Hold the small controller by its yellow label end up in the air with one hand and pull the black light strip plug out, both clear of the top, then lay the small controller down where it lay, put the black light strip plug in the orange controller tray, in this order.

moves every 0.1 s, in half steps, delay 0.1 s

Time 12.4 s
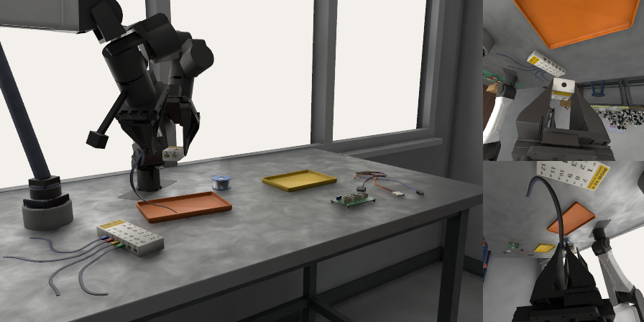C513 R456541449519580557403505525009 L462551484486584447599508486035

hold
L500512510506498501500
L510522493506492501500
L523534474503484500500
L545552453504472499500
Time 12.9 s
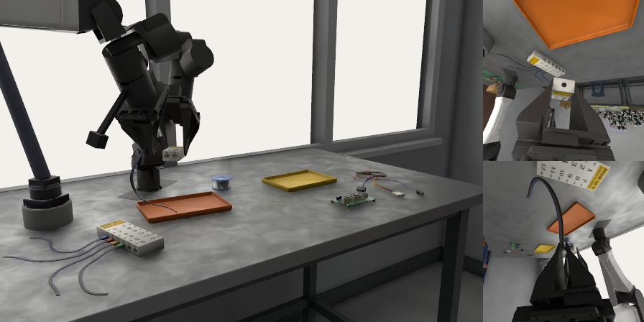C513 R456541449519580557403505525009 L462551484486584447599508487035

L568564433505458496500
L588564414503446493500
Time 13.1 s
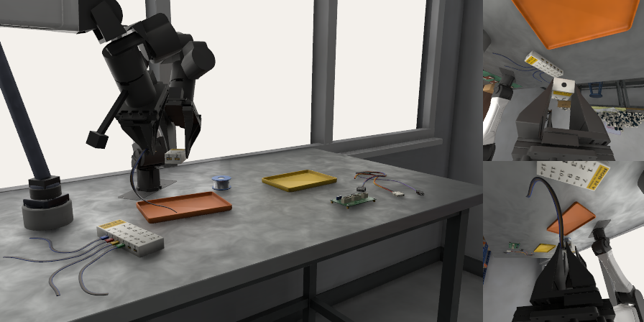C513 R456541449519580557403505525009 L464554482488584448599509492035

L605556399497438490500
L611558394496432488500
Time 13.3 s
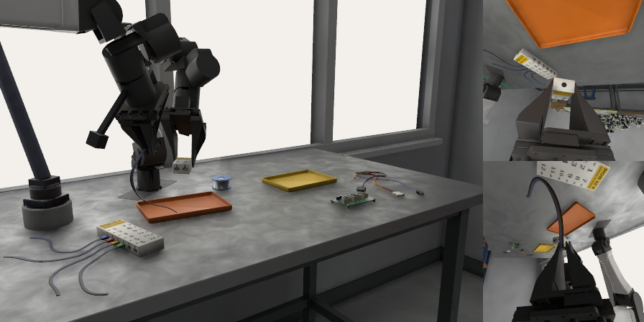C513 R456541449519580557403505525009 L469559477493586449600509502035

L613558393496430488500
L613556393498430487500
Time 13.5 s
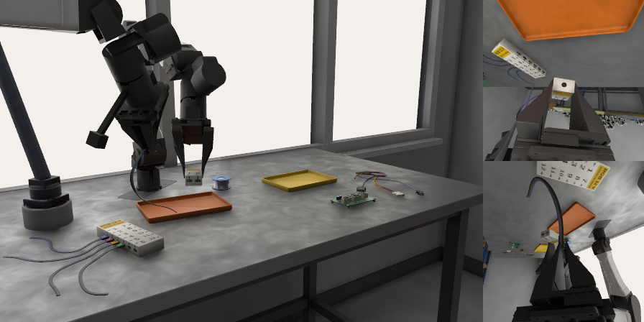C513 R456541449519580557403505525009 L475564471500587450598509515035

L614552392495430486500
L611552397494434485500
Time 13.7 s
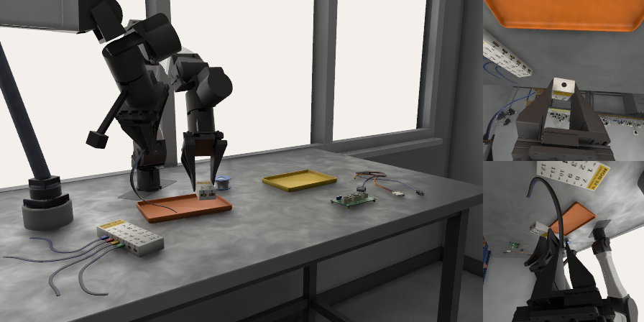C513 R456541449519580557403505525009 L480570466508588453595507529035

L600558410494440485500
L571570438497452490500
